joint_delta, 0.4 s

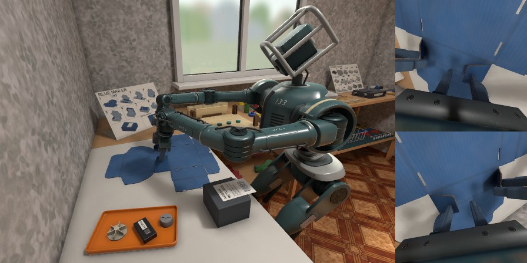R joints 84 33 -77 69 94 -75 31, 616 -153 65, 19 38 -91, -8 93 37, 40. L joints 88 10 -84 63 87 -71 59, 603 -31 63, 22 -32 -92, -7 93 -35, 40. Torso joints 247. Base. Camera 536 751 495, -12 -91 -40, -99 14 -3

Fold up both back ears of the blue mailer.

R437513536494543559460500 L438531525532495589493499 B500500500
